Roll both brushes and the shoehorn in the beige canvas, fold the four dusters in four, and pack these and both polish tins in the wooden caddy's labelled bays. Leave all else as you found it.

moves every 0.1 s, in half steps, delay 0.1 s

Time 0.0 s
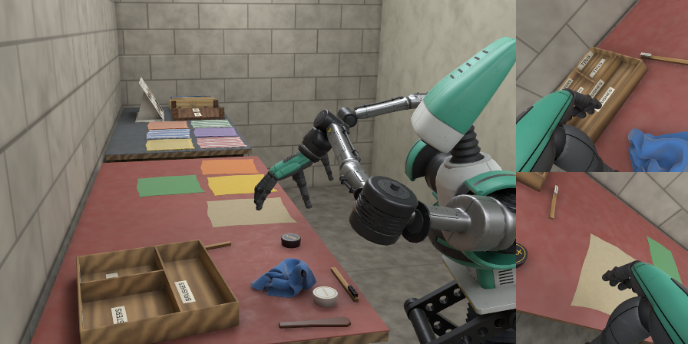C517 R545623649500600500400500506096t515488623i521606624m504606625r487607622l472604602e652560652 L516608542501600500600499494096t515512623i521394624m504394625r487393622l472396602e554581458

hold
Lm500502500
Li498500500m500519499r500511501l500502501
Li496500500m500544485r500542494l502524507
Li495500500m501555462r502563467l506554496
Lm502541456r503551448l507561468
Li498500500m502518469l504537454
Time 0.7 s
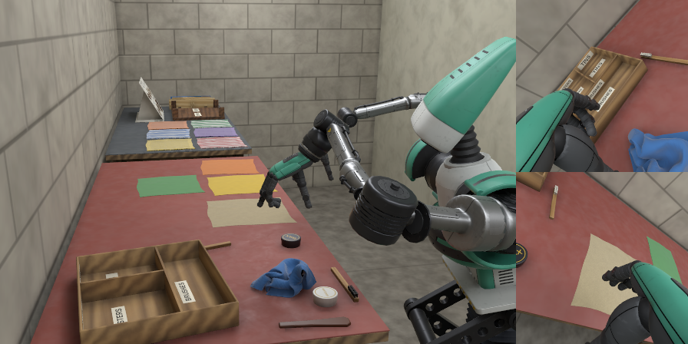C517 R545623649500600500400500506096t515488623i521606624m504606625r487607622l472604602e652560652 L516608542501600499600499494073t515512623i516395624m505452591r489457591l477450598e554581458

Lm501504487l502511463
Lm500501494l500500484
Lm500500496r500499495l501500495
Re502516509 Lm500500497l500500498
Re506540522
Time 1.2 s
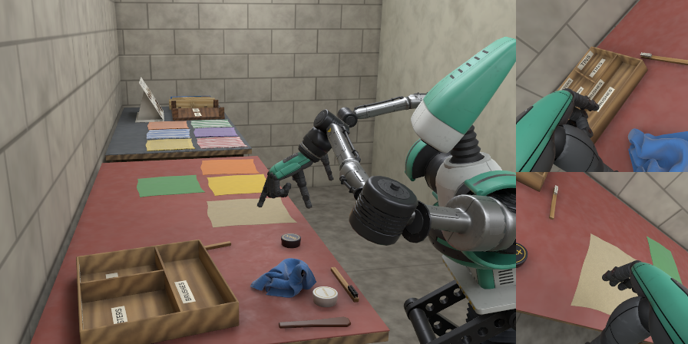C517 R545623649500600500400500506096t515488623i521606624m504606625r487607622l472604602e652561652 L516608542501600500600499494072t515512623i515394624m506456575r490460567l479461560e554581458

Re507554528
R502498500e503556525
R502498500e501556523
Re496556522
Re496552520
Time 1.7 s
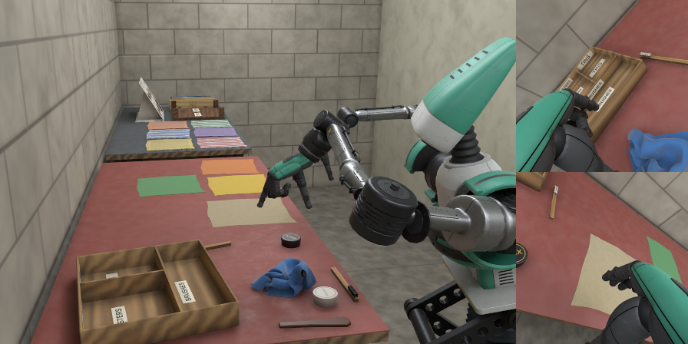C517 R545623649500600500400500506096t515488623i521606624m504606625r487607622l472604602e653576659 L516608542501600500600499494072t515512623i515394624m506456575r490460566l479461560e554581458

Re495548515
Re493544513
Re492542511
Re494540509
Re488538508
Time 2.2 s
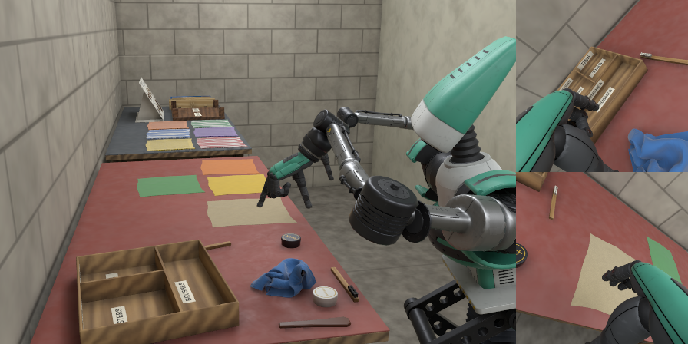C517 R545623649500600500400500506096t515488623i521606624m504606625r487607622l472604602e651589662 L516609542501600499600499494072t515512623i515394624m506456575r490460566l479461560e554581458

Re491536506
R500498500e489534506
Rt500501501i500499501m500498500r500498500l500499501e493532505 Lt500498500i500501500
R500498490t500507501i500493501m500493500r500493500l500495503 L503500495500504500500t500493502i500507502
R499502475500498500500t500511501i500488501m500488500r500488500l500492504 L506506489500510500500t500488501i500511501
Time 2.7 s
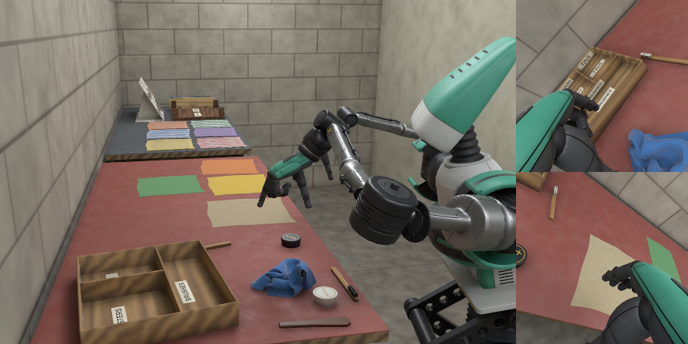C517 R545623648500600500400500506096t515491624i521603625m504604625r488604622l472603603e649596664 L516609542501600499600499493068t515510624i515397624m506456575r490460566l479461560e554581457

R497502456t500515501i500486501m500488500r500488500l501492504 L508508481500516500500t500486500i500515498
R496504440500496500500t500513500i500488500m500488500r500488500l501492504 L510512473500524500500t500489496i500512494
R494504427500494500500t500512500i500489500m500488500r500488500l500492503 L513516468500528500500t500491492i500512487
R493502423500494500500t500513500i500490500m500488500r500488500l500491502 L515518466500530500500t500489484i500512485
R495504423500494500500t500513500i500489500m500488500r500488500l500489501 L515518466500530500500t501490486i501511489
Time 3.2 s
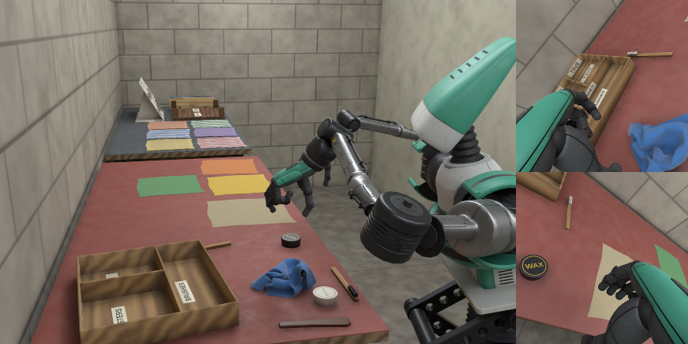C517 R543624632500600500400500502058t515511624i521583626m504584625r488584622l472589609e643595665 L519612535500600499596499471037t516490616i516420613m506456575r490460566l479461560e559587446

R495506423500494500500t500511500i500488500m500488500r500488500l500488500 L515516468500530500500t501489490i501509495
R495504423500494500500t500501500i500498500m500499500r500494500 L513518468500530500500t500496496i500502499
R493504423500494500500t501515497i500492498m500496499r500495500l500493500 L513518468500530500500t500497499i500503500
R493504423500494500500t500501500i500497500m500496500l500498500 L513518466500530500500t500496500
R495504423500494500500t500502500m500495500l500497500 L515518466500530500500t500497500i500501500
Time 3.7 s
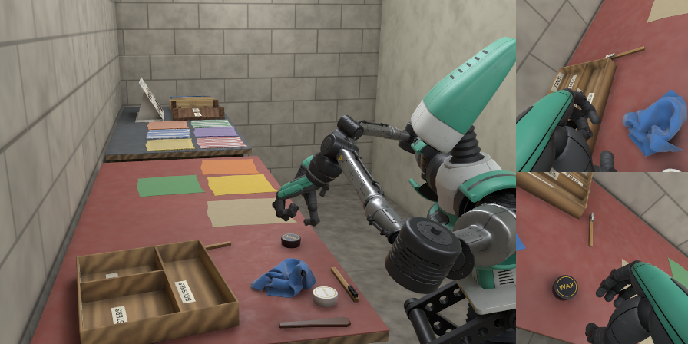C517 R541626611501600500400501496031t516526623i521570625m504573625r488572622l472575609e628595667 L523617526500600499583500445023t516480607i517429608m506456575r490460566l479461560e567593433

R495504423500494502500t500507499i500496500m500498500 L515516468500530500500t500497499i501504498m500500499r500500499l500500499e539510461
R495504423t500499500i500501500m500499500e424496493 L515516468500530500500t500500499i500500499l501500500
R495504423498494500500i500501500 L515518466500530500500t500499500
R499504424500492500500 L513518466500530498500i499498501l500500501
R503508423500494500500 L513518468500530498500i500499501m500500501
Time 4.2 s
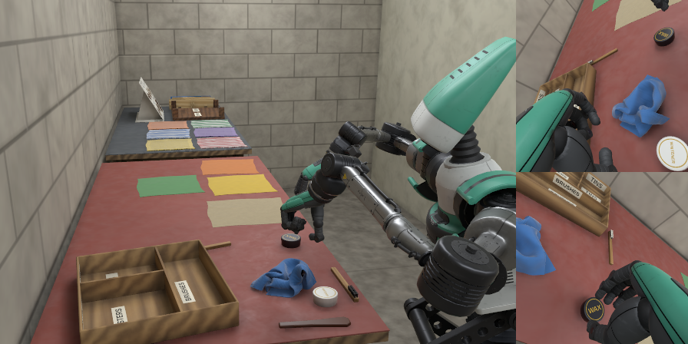C517 R540627590500600500400500491032t515524624i521571625m504571625r488571622l472573609e608595664 L527622517500600500564500423019t516477606i517429607m506456574r490460566l479461560e577596424

R507508424500494500500 L513518468500530500500
R511508425 L512516470500530500500
R515508426498496500500e431490466 L512516472500530500500
R521510427498496500500e434492462 L511518474498530500500
R525512428500496500500e433494458 L511516476498530500500
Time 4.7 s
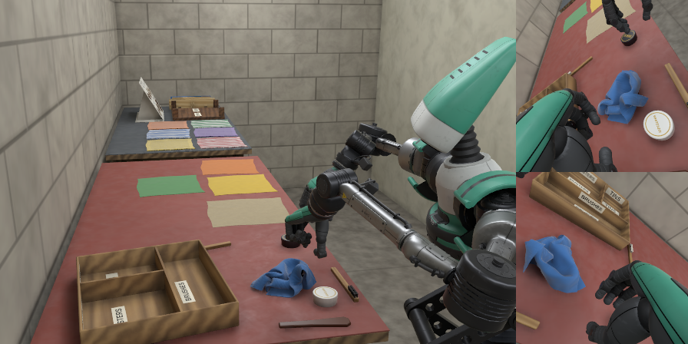C517 R543630569500600500401500487033t515523624i521571625m504571625r488571622l472573609e588593655 L530627509500600500540500408019t516477606i517429608m506456575r490460566l478461560e585599419

R527514428500494500500 L511516478500530500500
R528512430e437492446 L508516479500530500500
R532516433500496500500e442490443 L508516479500530500500
R532520433500494500500e446490442 L508518479500528500500
R529528437 L511534474500520500500
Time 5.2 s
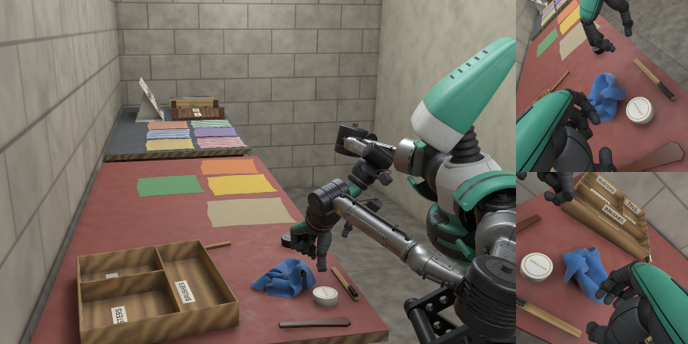C517 R551634550500600501402500482033t515523624i521571625m504571625r488571622l472573609e571591640 L532632503499600500513500401019t516477606i517429608m506456575r490460566l478461560e588600418

R526536442498496500500 L515552468
R519550459 L511564476
R510560480 L506566489
R503552495 L502554498
R500538500 L500538500498500500500
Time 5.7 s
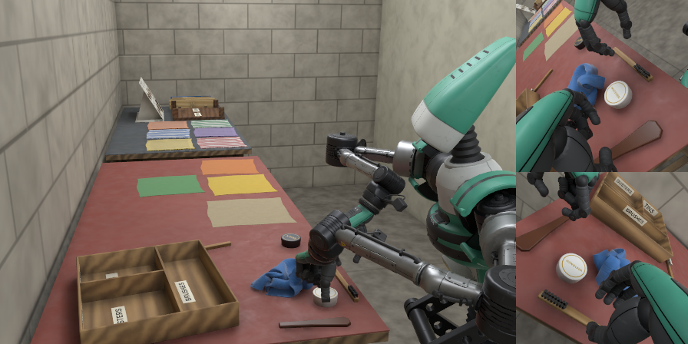C517 R555647541500600500402500480033t515523624i521571625m504571625r488571622l472573609e564597630 L534647498500600501509501400019t516477606i517429608m506456575r490460566l478461560e594603415

R500522500 L500520500
L500506500
hold
hold
R500502500 L500504500
R500504500 L500508500
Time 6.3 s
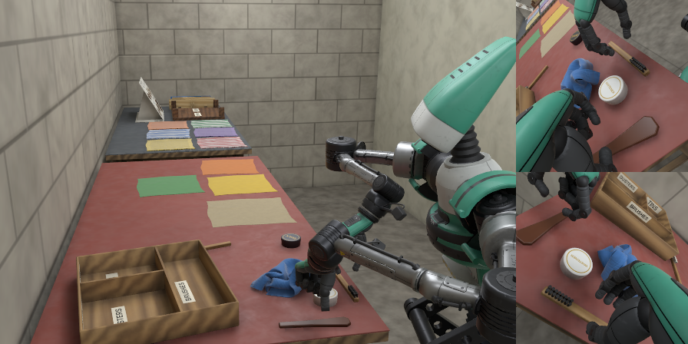C517 R555650541500600500402500480033t515523624i521571625m504571625r488571622l472573609e564599630 L534650498500600500509500400019t516477606i517429608m506456575r490460566l478461560e594603415

R500508500 L500514500
R500512500e498498498 L500520500
R500516500 L500522500
R500516500 L500524500
R500514500 L500524500
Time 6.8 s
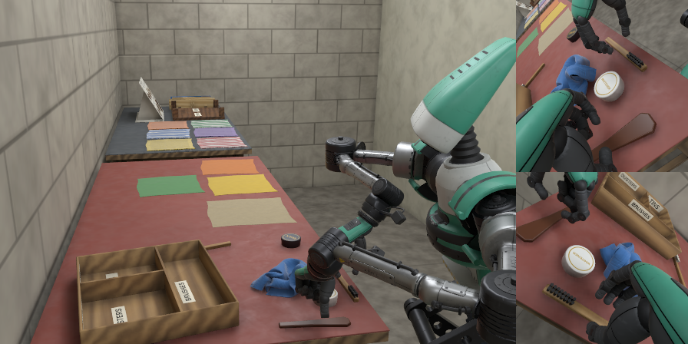C517 R555654540500600500402500480033t515523624i521571625m504571625r488571622l472573609e563600630 L534655498500600500509500400019t516477606i517429608m506456575r490460566l478461560e594605415

R500516500 L502524500
R500516500 L500522500
R498514500 L500520500
R498510500 L500516500
R500506500 L500512500500498500500
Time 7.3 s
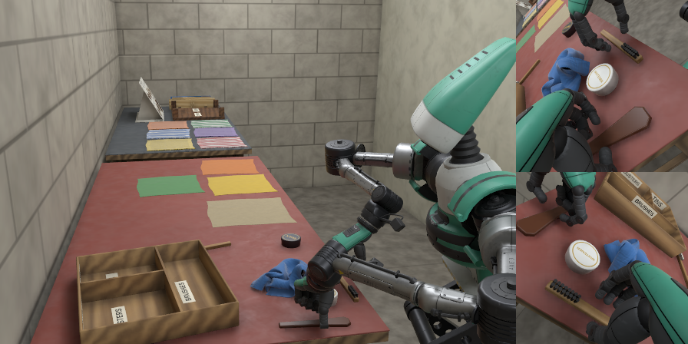C517 R555658540500600500402500480033t515523624i521571625m504571625r488571622l472573609e563602630 L534662498500600500509500400019t516477606i517429608m506456575r490460566l478461560e593606416

hold
hold
hold
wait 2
R500502500 L502500500
L502502500
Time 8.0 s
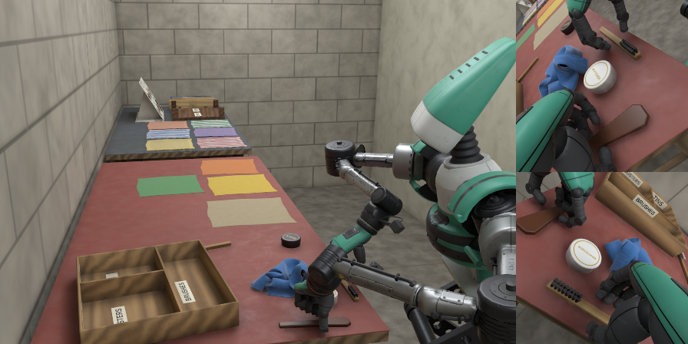C517 R555659540500600500402500480033t515523624i521571625m504571625r488571622l472573609e563602630 L534663498500600500510500400019t516477606i517429608m506456575r490460566l478461560e594606416

R502502500 L500502500
R502502500 L500502500
L500502500
R500502500 L500502500
L500502500
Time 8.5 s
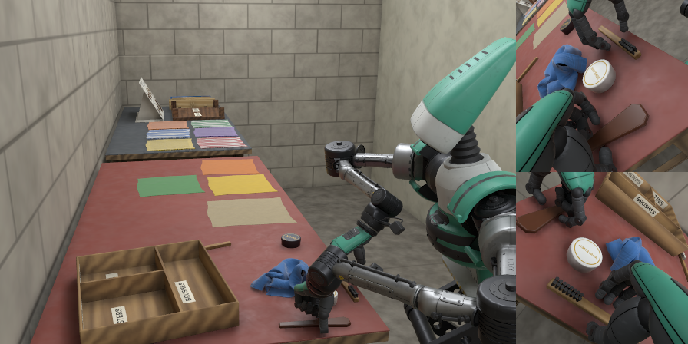C517 R555659540500600500402500480033t515523624i521571625m504571625r488571622l472573609e563603630 L534663498500600500510500400019t516477606i517429608m506456575r490460566l478461560e593607416

R500502500 L502502500
R500502500 L502502500
L500502500
hold
hold
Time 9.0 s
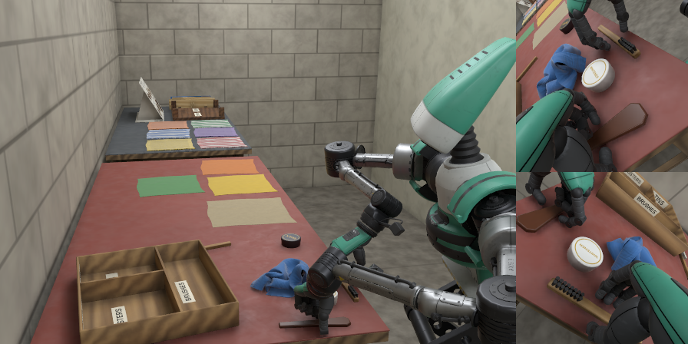C517 R555660540500600500402500480033t515523624i521571625m504571625r488571622l472573609e563603630 L534664498500600500510500400019t516477606i517429608m506456575r490460566l478461560e593607416

hold
R500500500
R500502500 L502502500
hold
R500502500 L500502500
hold
R502502500 L500502500
hold
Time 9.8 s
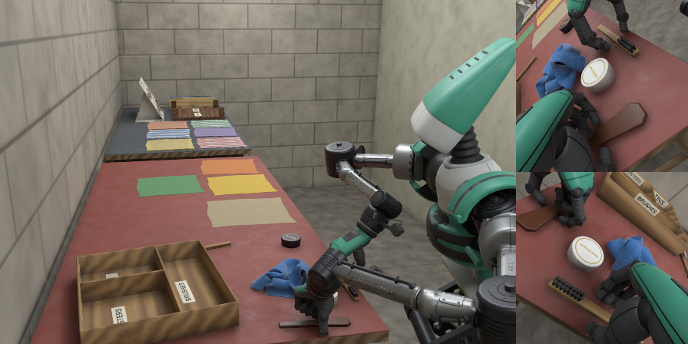C517 R555660540500600500402500480033t515523624i521571625m504571625r488571622l472573609e563603630 L534665498500600500510500400019t516477606i517429608m506456575r490460566l478461560e593607416

L500504500
Rt500500501
R500502502502500500500 L500502500
hold
Rt499499500 Li499500501
hold
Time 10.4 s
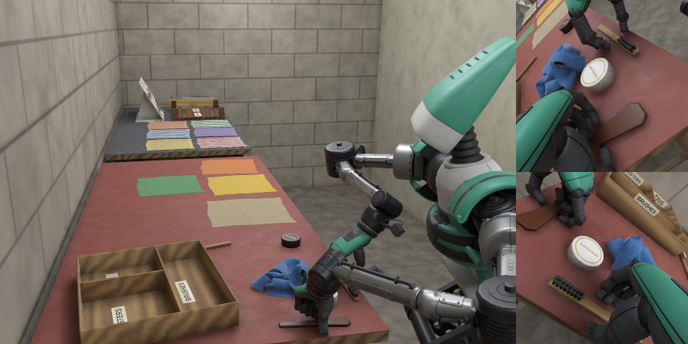C517 R555660541500600500402500480033t516523624i521571625m504571625r488571622l472573609e563603629 L534665498500600500510500400019t516477606i517429607m506456575r490460566l478461560e593607416

hold
Rt499505500i500495500m500495500r500495500l500495500 Lt501495500i500504501
R500502500
Ri500495500m500495500r500495500l500495500 L500502498i501505501
Rt499506500i500495500m500495500r500495500l500495500 Li501505500
R498502500t500506500i500495500m500495500r500495500l500495500 Lt500502500i500501500
Rt500506500i500495500m500495500r500495500l500495500 Lt500500499i500502499m500500498r500500499l501500498
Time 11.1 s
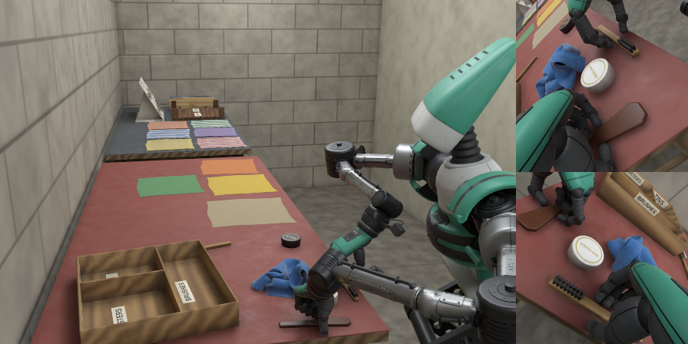C517 R555660541500600500402500480023t515526625i521564626m504564625r488564622l472566609e563603629 L534665498500600500510500400013t517473607i518434608m506456575r490460566l478461560e593607416

R498500500t500507499i500494500m500495500r500494500l501495500 Lt500497498i500503498m500500497r500500497
Rt500508499i500494500m500495500r500495500l501495500 Li500503499m500500497l501500497
Rt500507500i500494500m500495500r500494500l500495500 L500500500t500496499i500504499m500500497r500500497l501500497
Rt500502499i500498499m500500499r500494500l500494500 Lm500500497r500500497
R500502500t500506498i500497499m500499499r500498499l500495500 Lm500500497r500500497l501500497
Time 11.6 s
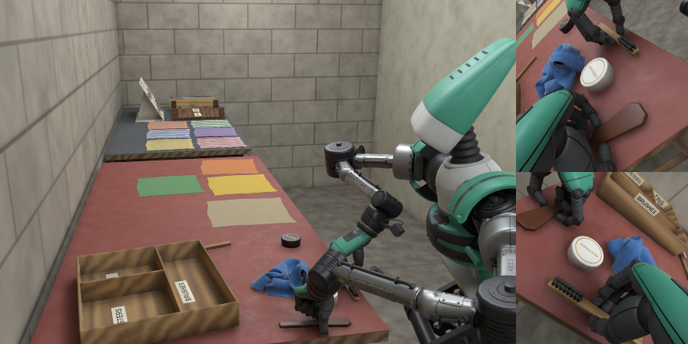C517 R555660540500600501402500480011t515532626i521558626m504558626r487557622l472558609e563603629 L534665498500600500510500400012t517473606i517434607m506456571r490460562l479461556e593607416

Rt501511496i500495498m500498499r500497499 L500502500t501496499i501505499m500500497r500500497
Lm500500497r500500497l500500498
R500500500r500498499l500499500
Rm500498499 Lm500500497r499499498l500499498
hold
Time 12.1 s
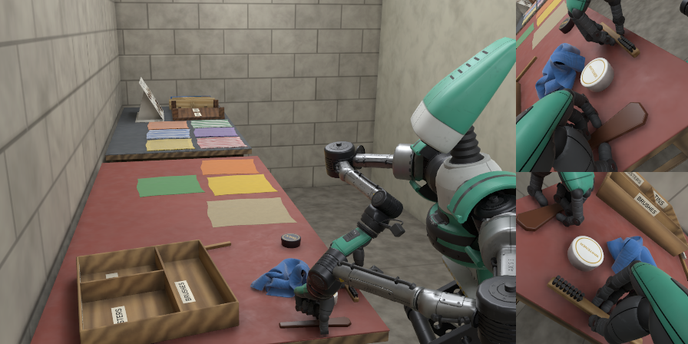C517 R555660540500600501402500480010t515532624i521557626m504557625r487556622l472554609e563603629 L534665498500600500510500400012t518472606i518434607m506456566r490460558l479461553e593607416

R500502500
Lm500499498r500499499l500499499
hold
hold
Lr500498499l500499499
hold
hold
L500500500
L500502500
R500500500
hold
hold
R500502500
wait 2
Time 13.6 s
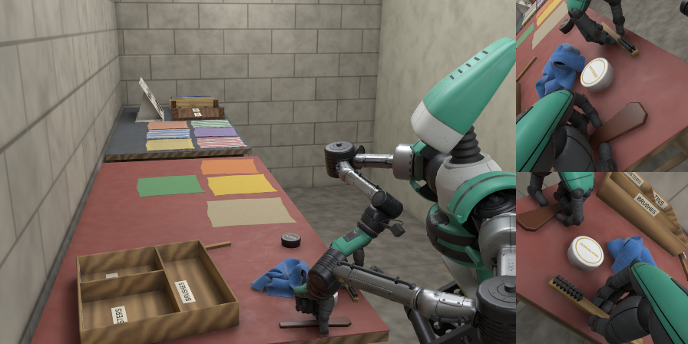C517 R555660540500600500402500480010t515532624i521557626m504557625r487556622l472553609e563603629 L534665498500600500510500400012t518472606i518434607m506455563r490457556l478458551e593607416

R500498500 L500498500
R500494500 L500494500
R498486502 L500486500
R498480502t499510498i499494498m500497499 L500480500
R500480500 L502478500
R500480500 L502478500500502500500
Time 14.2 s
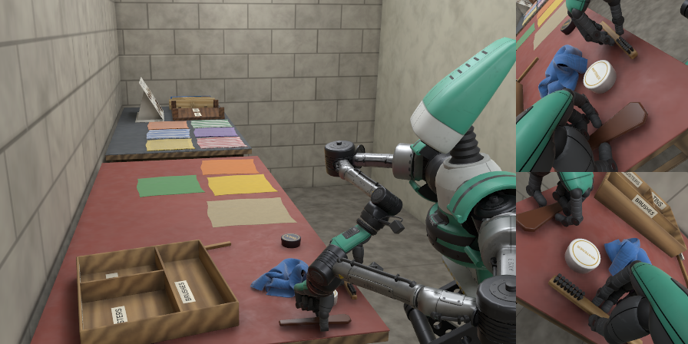C517 R555657541500600500402500480010t515532625i521558626m504557625r487556622l472553609e563602630 L534662498500600500510500400012t518472606i518434608m506455563r490457556l478458551e594606416

R500478500 L500478500
R498478500 L500478500
R498478500 L500478500
R500478500498500500500 L500478500
R500478502e505484507 L500478500
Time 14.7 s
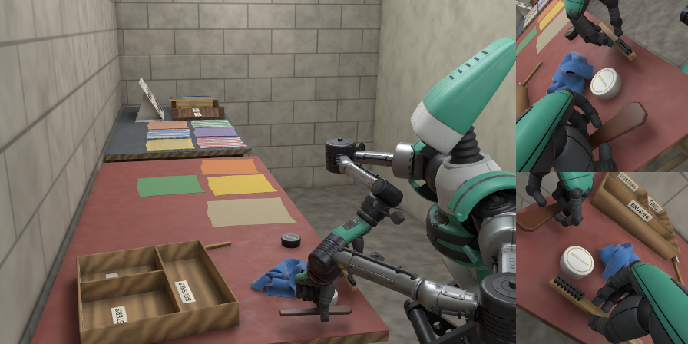C517 R554651541500600500402500480010t515533625i521558626m504557625r487556622l472553609e563600630 L534656498500600500509500400012t518472606i518434608m506455563r490457556l478458551e594605415

R498478502 L500478500
R500478500 L500478500
R500480500 L500480500
R498480500 L500480500
R498480500 L500478500
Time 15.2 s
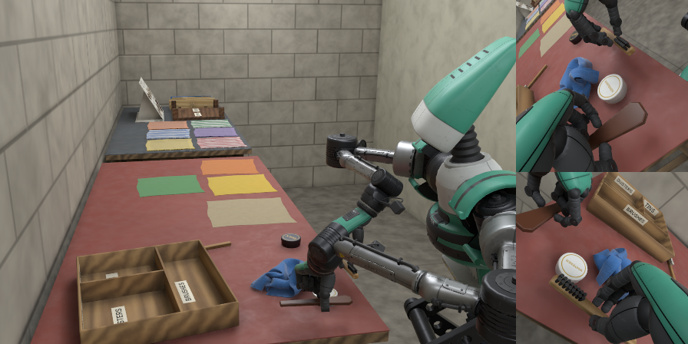C517 R554646541500600500402500480010t514533625i521558626m504557625r487554621l472553609e564596631 L534650498500600500509500400012t518472606i518434608m506455563r490457556l478458551e593604415

R500478500 L502478500
R500480500 L502480500
R500484500 L500486500
R500490500 L500490500
R500496500
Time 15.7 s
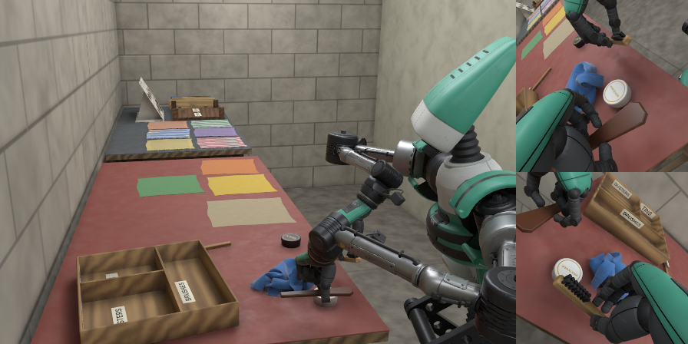C517 R554641541500600500402500480009t513533625i521558626m504556625r487554621l472553609e564594631 L534645498500600500509500400012t518472606i518434608m506455563r490457556l478458551e593603415

Rt502509497 L500498500
hold
hold
R500498500 L500498500
R502488500e502506500 L502488500e502496500
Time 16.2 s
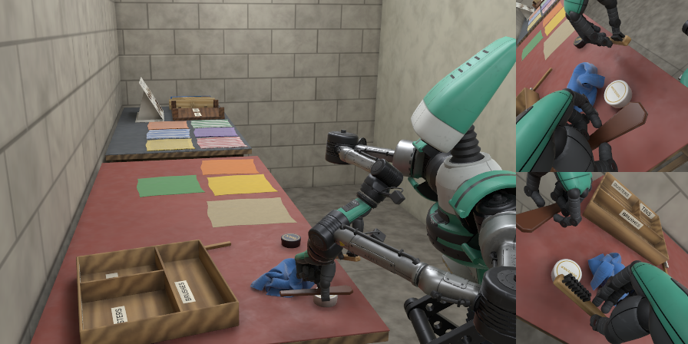C517 R554640541500600500402500480009t514534624i521558626m504556625r487554621l472553609e564594631 L534645498500600500509500400012t518472606i518434608m506455563r490457556l478458551e593603416

R502474500500500502500e508512500 L502474500e504490503
R502460500t503509498i500493498e515506499 L502460500e505480505
R502450500e517498497 L502450500500500502500e505476507
R502450500e517494495 L502448500e505476507
R500456500e517488497 L500456500e505474507
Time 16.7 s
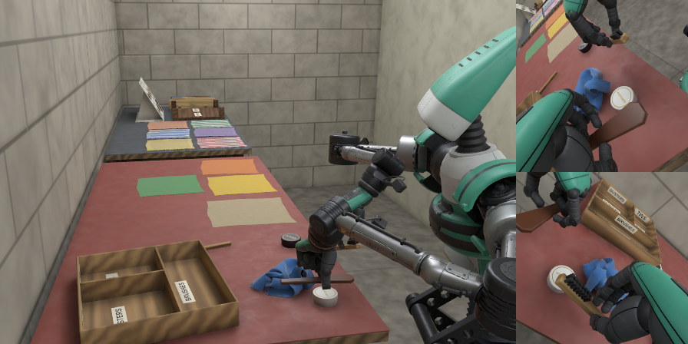C517 R554630541499600499402499480008t515534624i521558626m504556625r487554621l472553609e567595630 L534635498499600500509500400012t518472606i518434608m506455563r490457556l478458551e594598417

R500462500e517484497 L498462500e505474507
R500464500e517482497 L500462500e505474507
R500462500e517482497 L502462500e505474507
R500464500e517482497 L500464500e504476509
R500464500e519484498 L500464500e504476509
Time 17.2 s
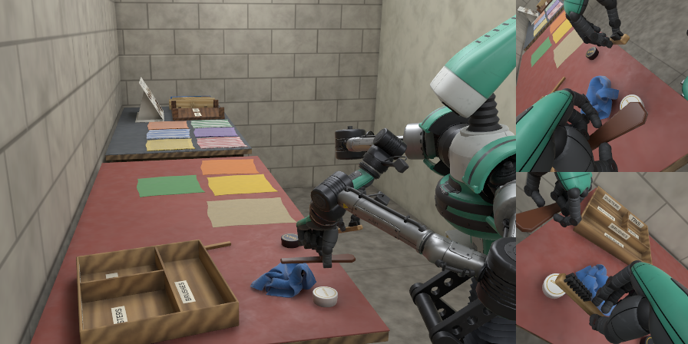C517 R554619541499600499402499480008t515534625i522558626m504556625r487554621l472553609e572590629 L534624498499600500509500400012t518472606i518434608m506455563r490457556l478458551e595591419

R500462502e519486496 L500462500e502476511
R500462502e518490493 L500462500e502478511
R500470500e518498491 L500472500500500498500e502484513
R498484500e520506492 L498484500e503492513
Re516514493 L498498500e502502509
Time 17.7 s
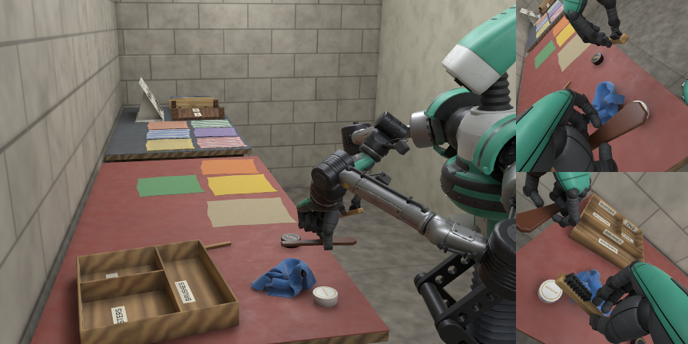C517 R554610541499600500402499480008t515534625i522558626m504556625r487554621l472553609e577588628 L534615498500600500509500400012t518472606i518434608m506455563r490457556l478458551e596586422

hold
hold
R500498500500500500500
hold
L502496500 B500499500
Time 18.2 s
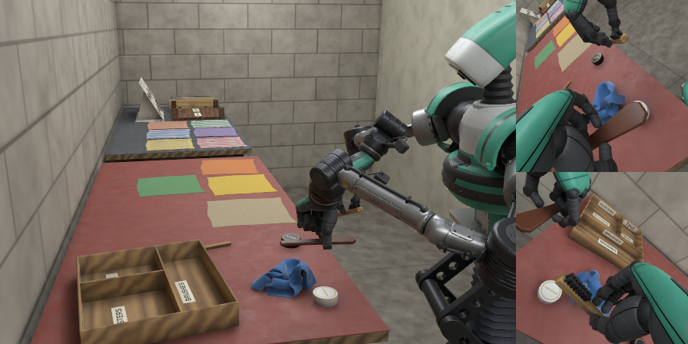C517 R553611541500600500402500480008t515534625i522558626m504556625r487554621l472553609e578590627 L534615498500600500509500400012t518472606i518434608m506455563r490457556l478458551e596587422

B501494501
B503487503
Rt503508498i499492497 B504480505
B506473506
B507467507
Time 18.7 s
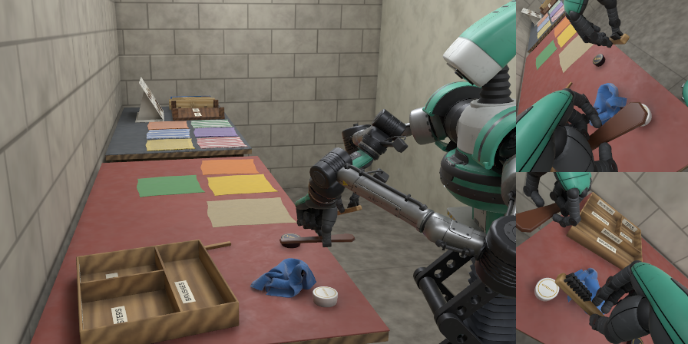C517 R553611546500600500402500479008t515534625i521558626m504556625r487554621l472553609e576590635 L534615503500600501510501401012t518472606i518434608m506455563r490457556l478458551e596587430

B508461508
R500498502 B509455509
B511450511
B512445512
B513441512
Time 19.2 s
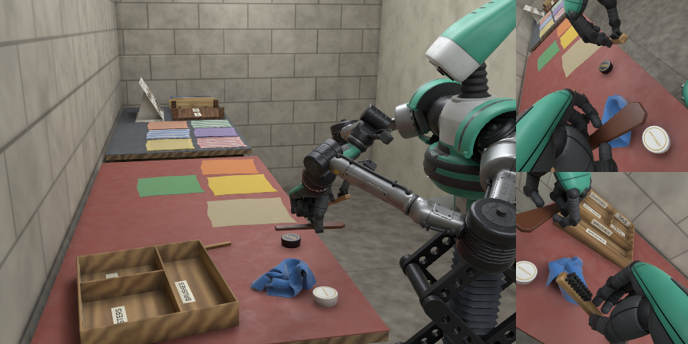C517 R549610567500600500403500476008t515533625i521558626m504556625r487554621l472553609e568590658 L531615524500600500514500401012t518472606i518434608m506455563r490457556l478458551e596587454

B514437513
B514435514
B515433515
B515431515
B515430515
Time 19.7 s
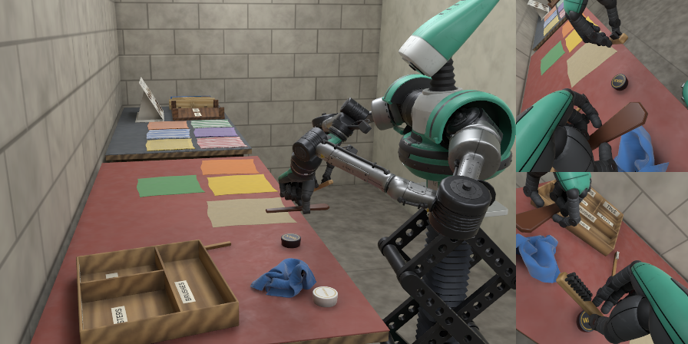C517 R541610598500600500404499471008t515533625i521558626m504556625r487554621l472553609e555590690 L526615554500600500519500402012t518472606i518434608m506455563r490457556l478458551e594587488

B515430514
B515431514
B515432515
B515435514
B514438513
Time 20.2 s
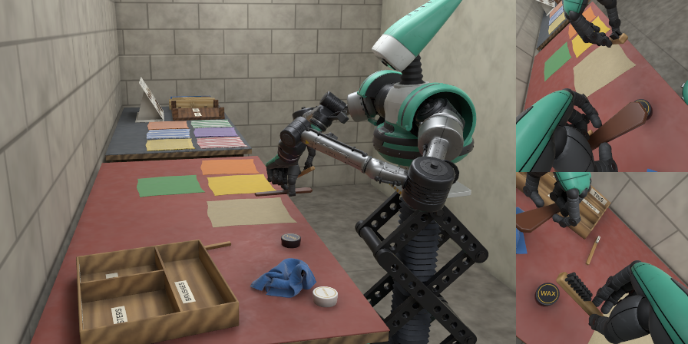C517 R531610631500600499406499465008t515533625i521558626m504556625r487554621l472553609e540590723 L518615586500600500524500403012t518472606i518434608m506455563r490457556l478458551e590587523

B513441513
B512444512
B510449511
B509455510
B508461508
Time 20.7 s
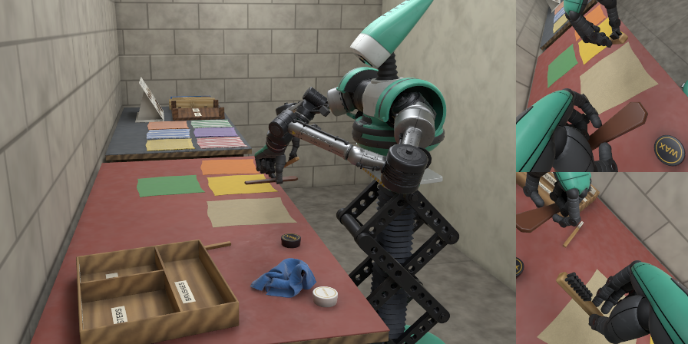C517 R521611657500600499408500461008t515533625i521558626m504556625r487554621l472553609e527590747 L511615611500600500529500404012t518472606i518434608m506455563r490457556l478458551e586587551

B507466507
B506473506
B505480505
B503487503
B501493501
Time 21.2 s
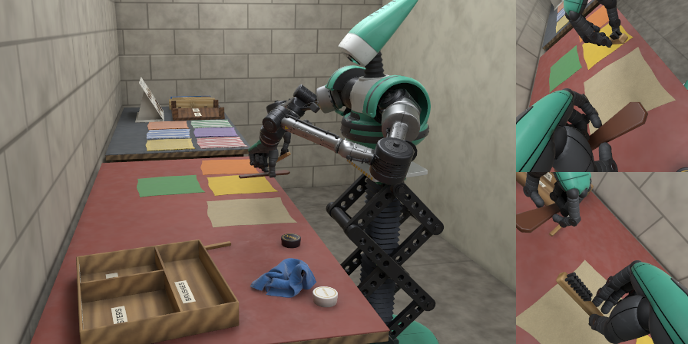C517 R516611669500600499409500459008t515533625i521558626m504556625r487554621l472553609e521590759 L507615624500600500531500405012t518472606i518434608m506455563r490457556l478458551e584587563

Rt501509497m500500499 Lt499497499
hold
hold
hold
hold
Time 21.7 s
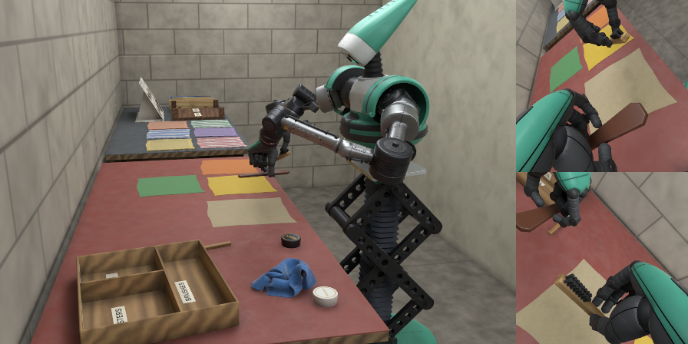C517 R516610669500600500409500459008t515534624i521558626m504556624r487554621l472553609e521590759 L507615624500600500531500405012t517472606i518434608m506455563r490457556l478458551e584587564

R495508503504502501500 L500500500500496500500
R491516502508506502500 L499500496500492500500
R487528503512508502500 L497502493500488500500
R481538504513510505500 L495504493500486500500
R476544505515512505500 L495504493500482500500
